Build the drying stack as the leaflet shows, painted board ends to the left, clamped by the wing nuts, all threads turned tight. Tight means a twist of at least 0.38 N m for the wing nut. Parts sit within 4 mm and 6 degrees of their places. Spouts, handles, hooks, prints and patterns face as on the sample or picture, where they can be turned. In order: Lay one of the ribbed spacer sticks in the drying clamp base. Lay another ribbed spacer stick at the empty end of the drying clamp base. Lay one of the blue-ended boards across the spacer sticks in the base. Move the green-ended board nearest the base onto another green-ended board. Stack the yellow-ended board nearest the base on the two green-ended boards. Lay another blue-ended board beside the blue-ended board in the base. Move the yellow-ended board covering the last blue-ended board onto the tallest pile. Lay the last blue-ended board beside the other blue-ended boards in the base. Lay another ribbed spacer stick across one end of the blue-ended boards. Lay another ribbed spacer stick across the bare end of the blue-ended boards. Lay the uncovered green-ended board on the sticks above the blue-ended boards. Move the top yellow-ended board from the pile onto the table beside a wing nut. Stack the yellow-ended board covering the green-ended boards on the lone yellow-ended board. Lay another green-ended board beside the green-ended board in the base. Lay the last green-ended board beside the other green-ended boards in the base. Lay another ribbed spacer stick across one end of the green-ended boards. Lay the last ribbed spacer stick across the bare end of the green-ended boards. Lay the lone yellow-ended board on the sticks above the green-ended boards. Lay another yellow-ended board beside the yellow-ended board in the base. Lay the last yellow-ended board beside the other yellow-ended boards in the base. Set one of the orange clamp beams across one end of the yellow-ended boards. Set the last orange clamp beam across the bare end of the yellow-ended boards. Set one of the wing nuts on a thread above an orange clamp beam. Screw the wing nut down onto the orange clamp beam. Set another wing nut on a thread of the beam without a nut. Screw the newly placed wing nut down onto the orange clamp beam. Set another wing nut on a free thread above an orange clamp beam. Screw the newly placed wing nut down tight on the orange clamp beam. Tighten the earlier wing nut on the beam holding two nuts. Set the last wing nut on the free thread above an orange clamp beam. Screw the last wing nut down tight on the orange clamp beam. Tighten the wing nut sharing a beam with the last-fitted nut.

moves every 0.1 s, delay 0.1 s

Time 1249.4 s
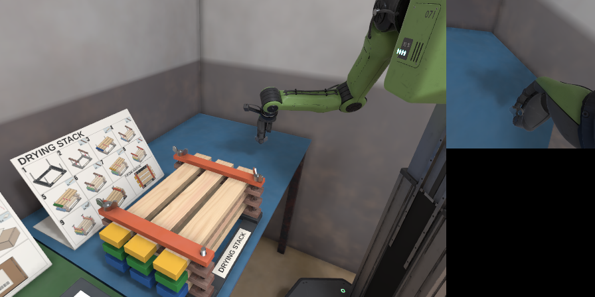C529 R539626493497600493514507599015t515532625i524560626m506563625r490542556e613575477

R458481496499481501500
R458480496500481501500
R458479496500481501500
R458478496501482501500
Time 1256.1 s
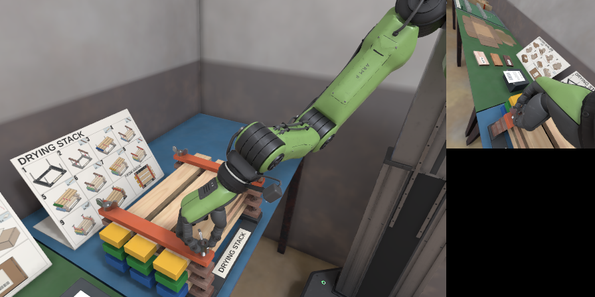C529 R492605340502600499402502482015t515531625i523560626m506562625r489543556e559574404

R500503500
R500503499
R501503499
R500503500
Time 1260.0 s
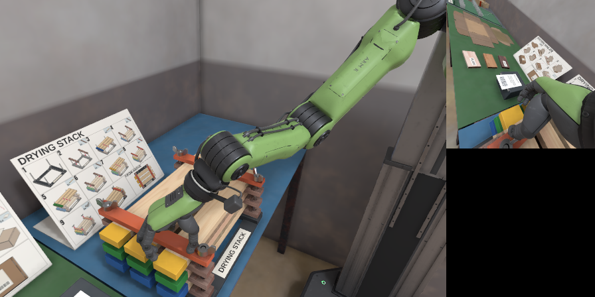C529 R477608340500600500401500484053t518513624i524581625m506582626r490540566e552568399

R530502507500498500500t496500500
R530503490500493499500t497497500
R523502476499491498500t498496500
R508500468499491498500t500496500
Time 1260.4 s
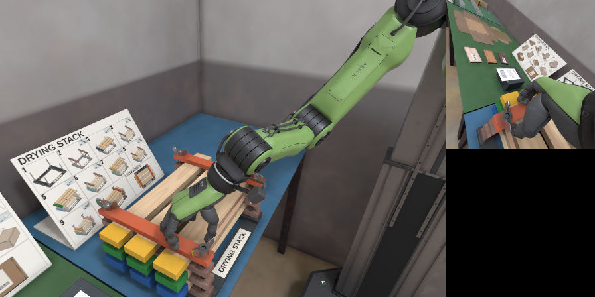C529 R488609344500600500402500483051t514516624i524581625m506582626r490540566e558573406

R494500468499493499500t501497500
R481500477t503498500
R472500490500501500500t504500501
R471499506500505501500
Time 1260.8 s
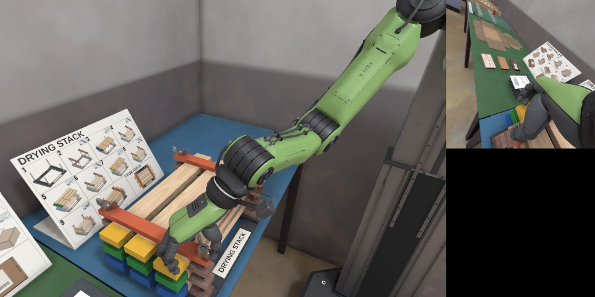C529 R487609332501600499404501473057t512509624i524581625m506582626r490540566e557571396

R476499520501507502500t502504500
R488500531501508502500t500505500
R502500533501508501500t499505500
R517501527501505501500t497504500
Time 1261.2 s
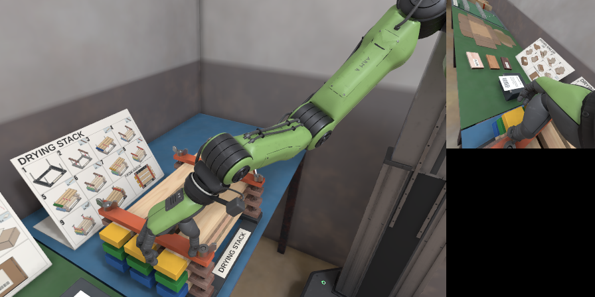C529 R477609339500600500402500482056t518510624i524581625m506582626r490540566e553568397

R527501516t496502500
R530502499500496499500t496499500
R527502483499492498500t497497500
R516502471499491498500
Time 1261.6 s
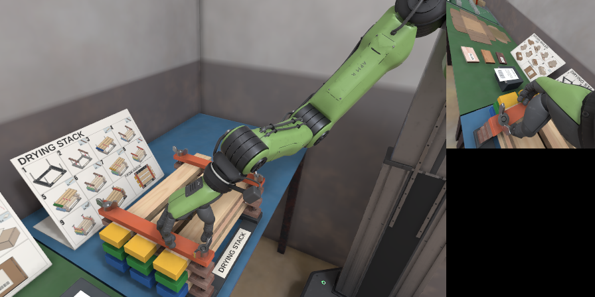C529 R486609345499600500401499484050t515516624i524581625m506582626r490540566e557572406

R503501467499491499500t500496500
R488500472t502497500
R477500482t503499500
R471500498500503500500t504501500
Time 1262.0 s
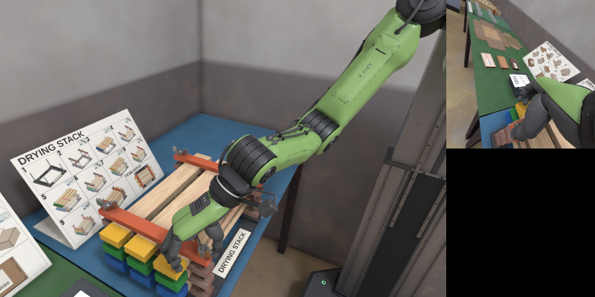C529 R488609333501600499404501473056t511510624i524581625m506582626r490540566e558572397

R472500513501506501500t503503500
R481499526501508502500t502504500
R494499532501509502500t500505500
R510500530501507501500t498504500
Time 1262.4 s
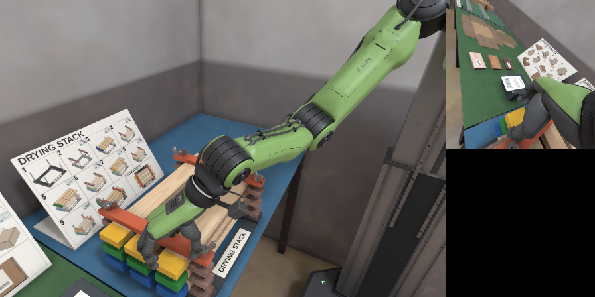C529 R477609337500600500402500480057t518510624i524581625m506582626r490540566e553567396

R522501522t496503500
R529502508500498500500t495500499
R530502492499494499500t496498499
R523502477499491498500t498497500
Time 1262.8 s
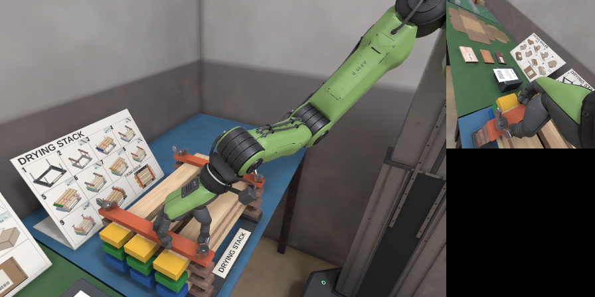C529 R483609346499600500401499486050t517516624i524581625m506582626r490540566e556572406

R511501468499491498500t499496500
R495500468499493499500t501497501
R482500475500496500500t503498500
R473500490500500500500
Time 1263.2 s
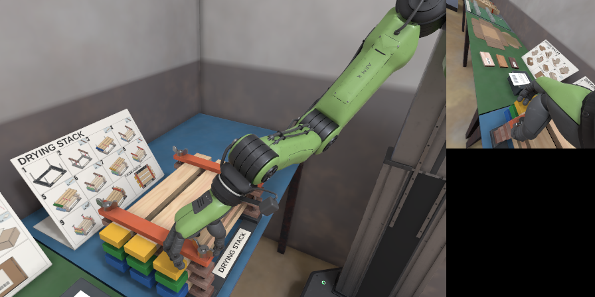C529 R490609336501600499403501475054t511512624i524581625m506582626r490540566e559573399

R470500505500505501500t504502500
R476499520500508501500t502504500
R486499530501509501500t501505501
R501500530501507501500
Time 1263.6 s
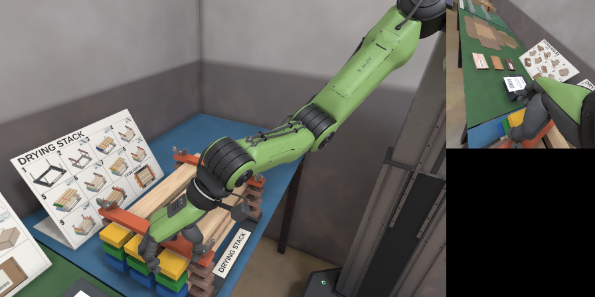C529 R478609335501600499402501479057t517509624i524581625m506582626r490540566e553567395

R513500525501504501500t497504500
R519501515t496501500
R519502506500499500500
R513502501t497497500
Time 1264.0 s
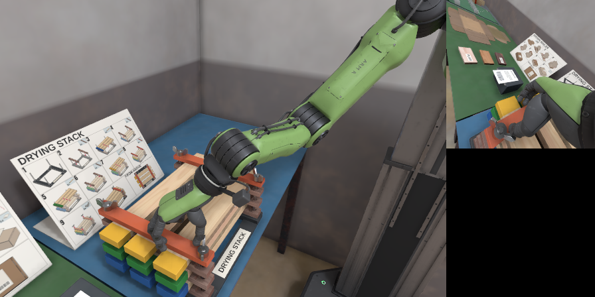C529 R481609345499600501401499486050t517516625i524581625m506582626r490540566e555571404

Rt498496500
Rt499495500
R501501500t499494500
R500500500
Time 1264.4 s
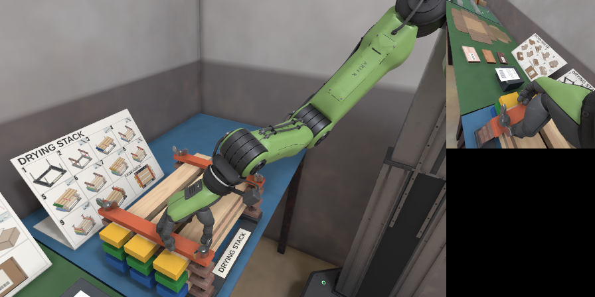C529 R484609345499600500401500485051t514516625i524581625m506582626r490540566e556572406

R496495501500501500500t501495499
R491490500500502501500t501495499
R495486490500499500500t502499500
R503486477499495499500t501501500
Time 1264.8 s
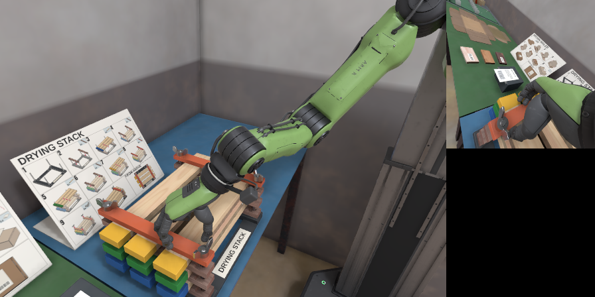C529 R483608345499600501401499487056t514510624i524581625m506582626r490540566e555571405

R506492470499492499500t501502500
R505501471499491499500t500502500
R503511481499493500500
R500516493
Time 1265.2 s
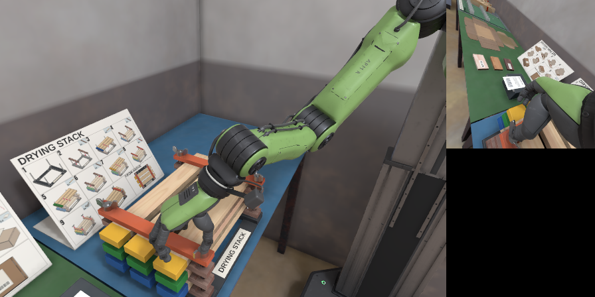C529 R484605334501600500403501477055t515511624i524581625m506582626r490540566e555569396

R490511506500502500500
R481504513501505500500
R484500511500504501500
R493500505500502501500
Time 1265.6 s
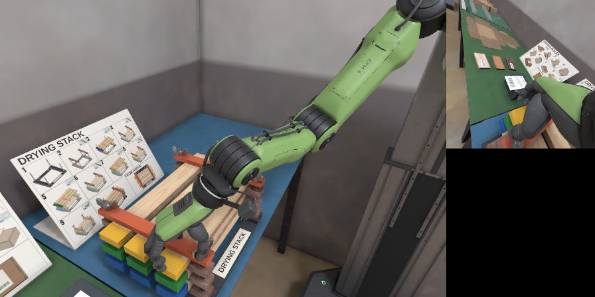C529 R482609334501600499403501476056t516511624i524581625m506582626r490540566e554568395

Rt496504500
R499500502t495504500
Rt495505500
Rt494505500
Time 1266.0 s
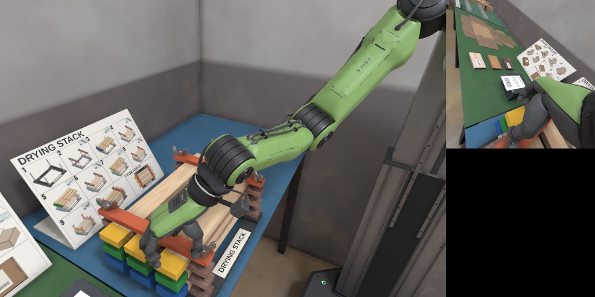C529 R479609336500600499402500479057t518510624i524581625m506582626r490540566e553568396

Rt494505500
R499501505501501500500t493505500
R498502509501502500500
R498502511501502500500t493504499
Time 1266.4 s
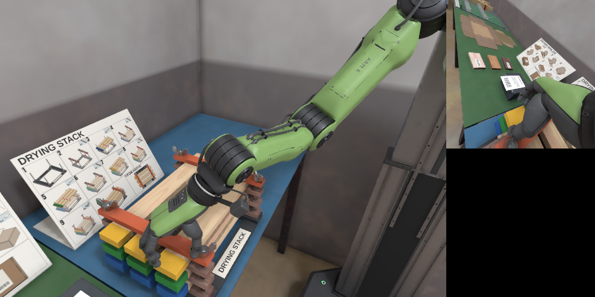C529 R479609337500600500402500480054t517512625i524581625m506582626r490540566e553568396

R500501511501502501500
R500501509t492502499
R500502505500500500500t490501499
Rt489500499
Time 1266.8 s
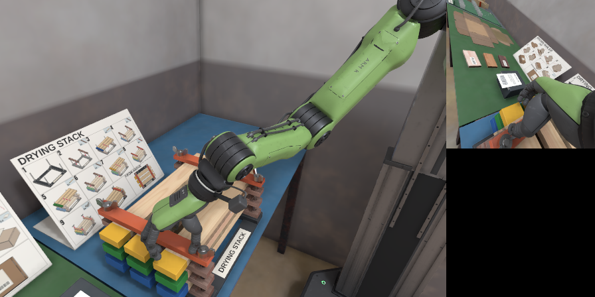C529 R478609340500600500401500483051t519515624i524581625m506582626r490540566e553569399

Rt488499499
R501502501t488498499
R500498495500498500500t488497499
R500493489500497500500t489496499
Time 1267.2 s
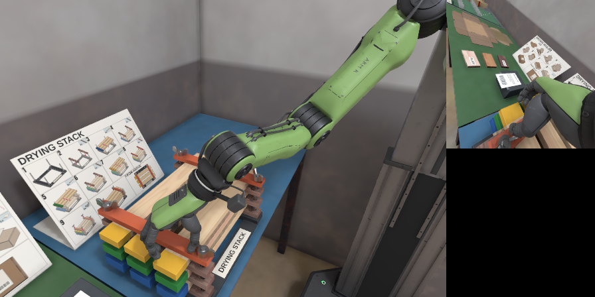C529 R478609340500600500401500484050t517516624i524581625m506582626r490540566e553568399

R510488493t492495499
R522486501t501497500
R529494507501499500500t504496501
R530503506501498499500t504492501
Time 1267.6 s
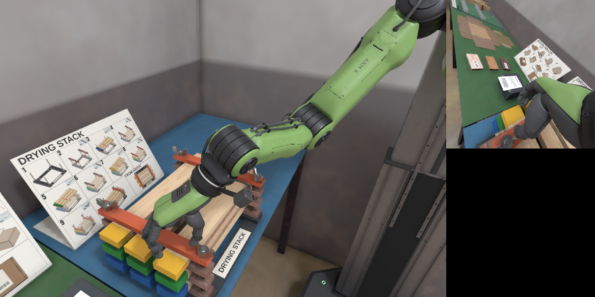C529 R481604338499600499402499481048t509519623i524581625m506582626r490540566e554569399

R519511502500497499500t505498501
R506516498t504500500
R495513488500497499500
R488505480499496499500
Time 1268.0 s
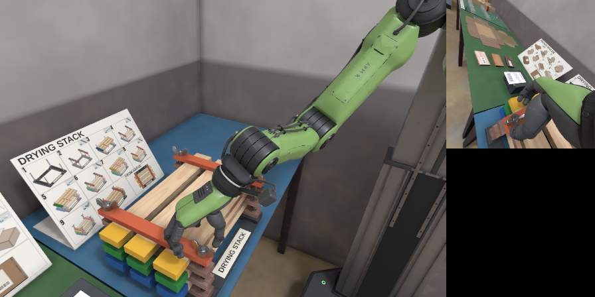C529 R490608340501600500402500478055t514512624i524581625m506582626r490540566e558573403

R491500484499497500500
R496498492t506507501
Rt509510501
R497499497t511512501
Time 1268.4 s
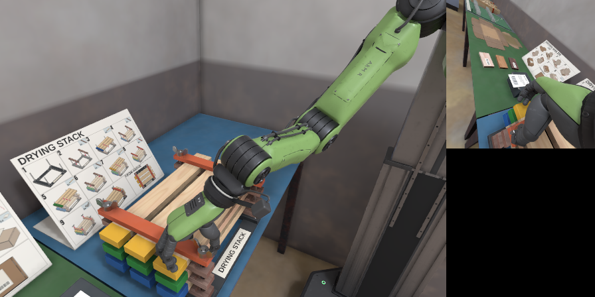C529 R487609335501600500403501474062t508504623i524581625m506582626r490540566e557571397

Rt512514501
Rt513515501
Rt514516500
R495499496t515517500
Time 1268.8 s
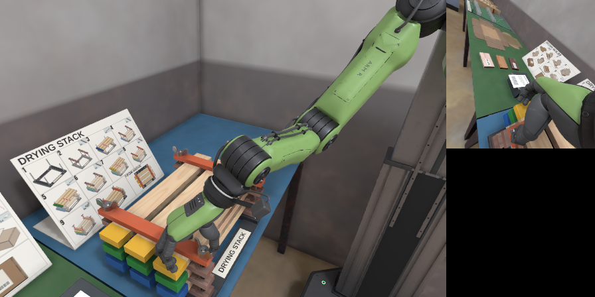C529 R487609334501600500404501474061t509505624i524581625m506582626r490540566e557571397

R491499494t515518500
R492498494t513518499
R494498496t510520499
Rt507520498
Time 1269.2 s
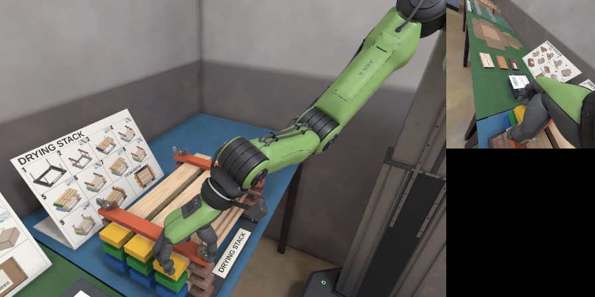C529 R486610333502600499404501474060t518507625i524581625m506582626r490540566e557570396

hold
Rt493494501
Rt491488501
Rt491487501
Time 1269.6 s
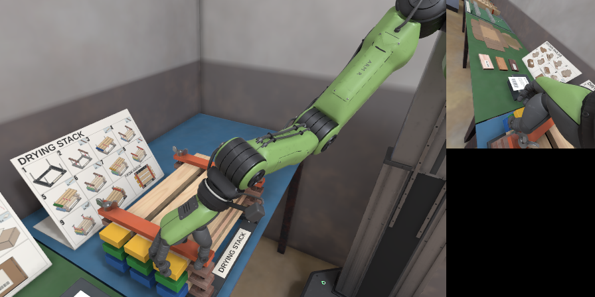C529 R484609332501600499403501474042t524525623i524581625m506582626r490540566e556570395

Rt491487500
R500499500t491486500
R496497494500498500500t490486500
R495493491t490486500
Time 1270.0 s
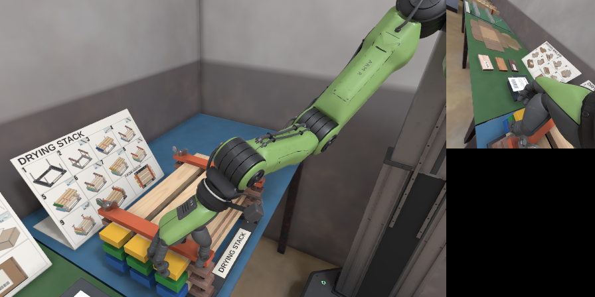C529 R484609332501600499403501475048t520519624i524581625m506582626r490540566e556570395

R497486493500499500500t492490499
R500482504501502500500
R504480523501507501500t501500500
R506484532501509501500t505506501
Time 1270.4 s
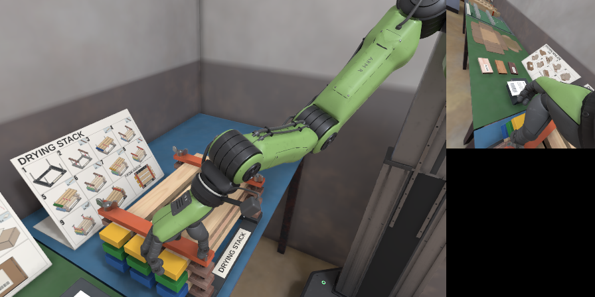C529 R482604330501600499403501474061t509505623i524581625m506582626r490540566e554567392

R504491521t505507501
R501497507500502500500
Rt502503500
hold
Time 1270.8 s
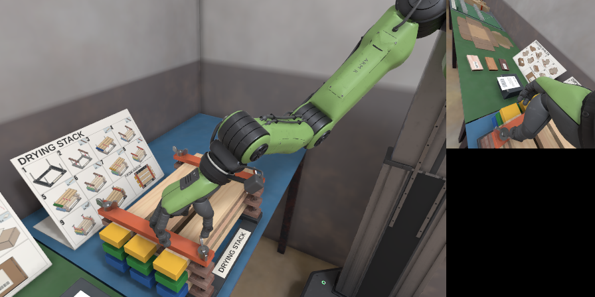C529 R484599340500600500401500483055t514511624i524581625m506582626r490540566e554569400

hold
hold
hold
hold
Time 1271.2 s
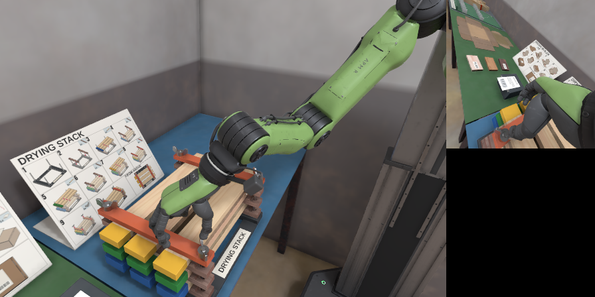C529 R484599339500600500401500483054t515512624i524581625m506582626r490540566e554569400

R504502495500498500500
R509505491500496499500
R512511489499495499500
R511517490499495499500
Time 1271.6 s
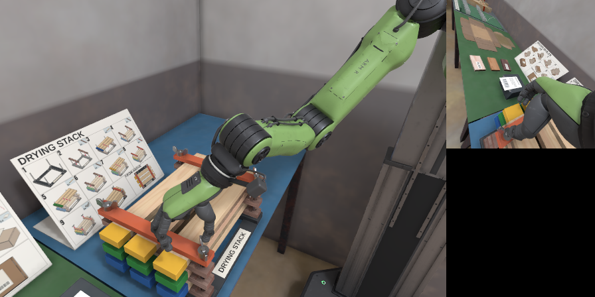C529 R485600337500600500402500480054t515512624i524581625m506582626r490540566e555570399

R507520494500496499500
R500520497
R488513496
R479504495500501501500
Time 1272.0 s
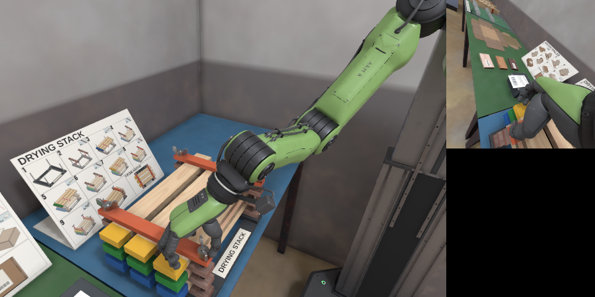C529 R488608334502600499403501475054t515512624i524581625m506582626r490540566e558572398

R483499496
Rt500512500
R493499499t500516500
Rt501519500
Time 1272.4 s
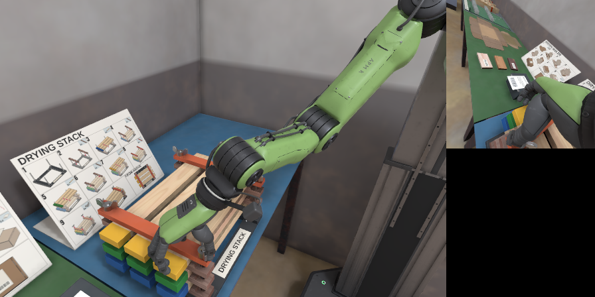C529 R484609333502600500403502475067t515500624i524581625m506582626r490540566e555569394

Rt501521500
Rt501524499
Rt501526499
R492500500t501528498
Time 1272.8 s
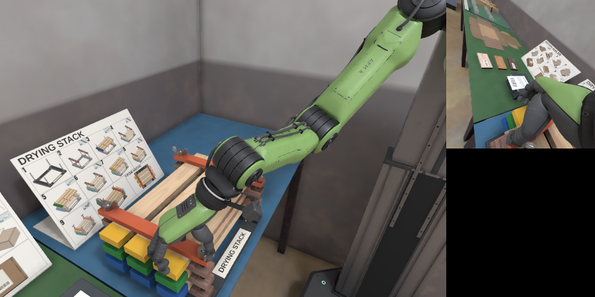C529 R484609333502600500403502475066t515500624i524581625m506582626r490540566e555569394

R490499500t501529498
Rt500530497
Rt500532497
Rt500533496
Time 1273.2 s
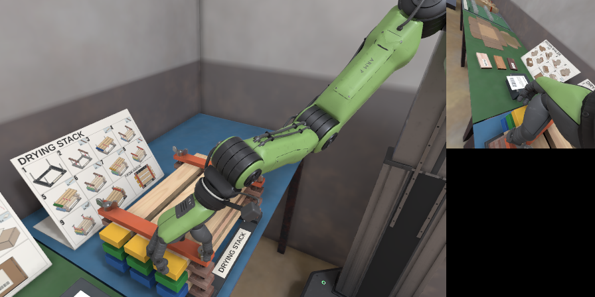C529 R483609333502600500403502476064t516503624i524581625m506582626r490540566e555569394

R492499499t499534496
Rt499535495
Rt499535495
Rt499536494
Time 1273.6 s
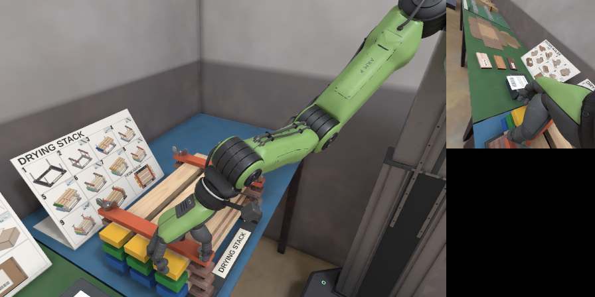C529 R483609333502600500403502476061t516506624i524581625m506582626r490540566e555569394

R488499502499501501500
R485499505499503501500t499535494
R485499504
R487499502t496535493
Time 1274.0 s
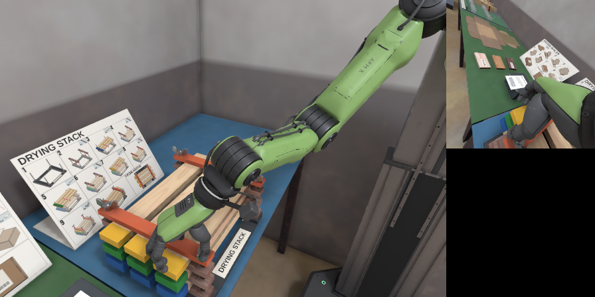C529 R482609334502600499402501478059t518508624i524581625m506582626r490540566e554569395

hold
Rt494536493
hold
Rt493536492
R489500501t492537492
R487500504500500501500
R485500507500501501500t491537492
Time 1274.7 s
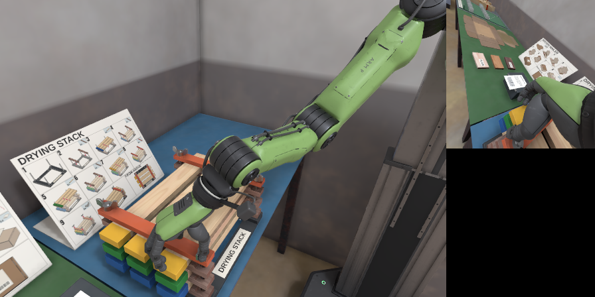C529 R482609334502600499402501479059t519507624i524581625m506582626r490540566e554568395

R485500507t490537492
Rt487538492
Rt486538492
R487500505500499501500t485539492
Rt483539491
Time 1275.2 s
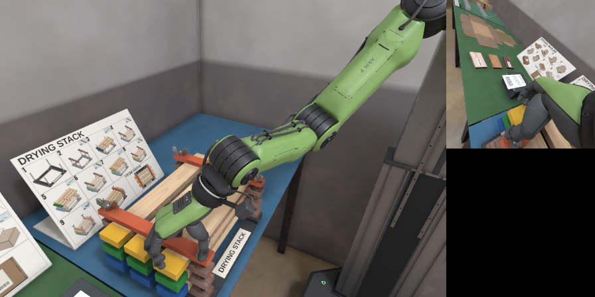C529 R481609335501600499402501481061t521506624i524581625m506582626r490540566e554568396

hold
R488500504t482539491
R497499497500496501500
R509497489500493500500t481539491
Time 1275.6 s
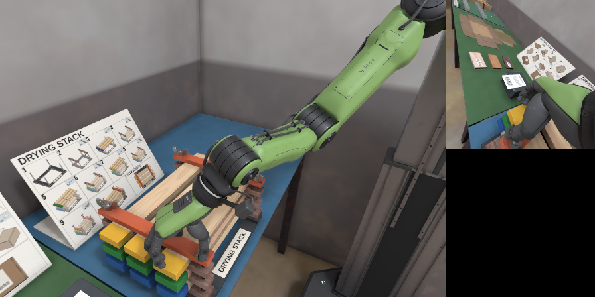C529 R481609335501600499402501481060t521506624i524581625m506582626r490540566e554568396

R510490489500493500500
R502482494500497501500t487530491
R496476507501502501500t491524492
R493475520501506501500t492521493
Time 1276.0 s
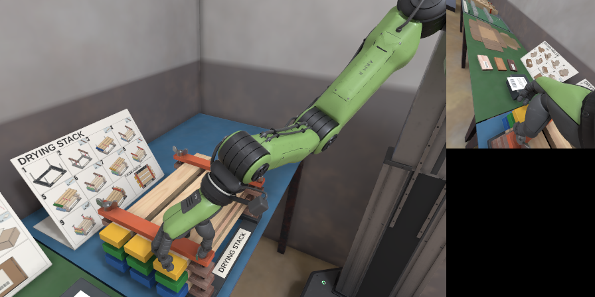C529 R486605333501600499403501477043t508523623i524581625m506582626r490540566e556570396

R496487518501506500500t503497501
R499495507t508478507
Rt510475507
Rt508482503
